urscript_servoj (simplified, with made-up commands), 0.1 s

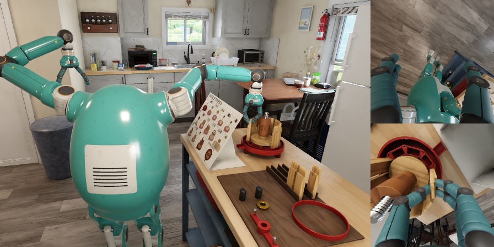R joints 110 38 101 101 77 91 -3, 237 -617 167, 2 2 -100, 40 91 3, 4, tips 0 -9 145, 12 11 146, -12 12 146. L joints 123 99 -73 115 -55 110 0, 323 323 338, 0 0 -100, 64 -77 0, 126, tips 0 75 145, 12 -74 147, -12 -74 147. Torso joints 467. Base. Camera -942 -246 605, 93 -2 -36, -2 -100 1
right: servoj([1.9283, 0.6695, 1.7676, 1.7710, 1.3481, 1.5881, -0.0462])
right: rq_move(248)
right: set_thumb([0.000, -0.009, 0.145])
right: set_index([0.012, 0.011, 0.146])
right: set_middle([-0.012, 0.012, 0.146])
left: servoj([2.1533, 1.7192, -1.2691, 2.0109, -0.9607, 1.9218, 0.0017])
left: rq_move(0)
left: set_thumb([0.000, 0.075, 0.145])
left: set_index([0.012, -0.074, 0.147])
left: set_middle([-0.012, -0.074, 0.147])
set_torso([0.467])
set_base([0.000, 0.000, 0.0000])

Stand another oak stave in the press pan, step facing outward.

right: servoj([1.9251, 0.6705, 1.7719, 1.7722, 1.3520, 1.5844, -0.0482])
right: rq_move(255)
right: set_thumb([0.000, -0.003, 0.142])
right: set_index([0.012, 0.005, 0.144])
right: set_middle([-0.012, 0.005, 0.144])
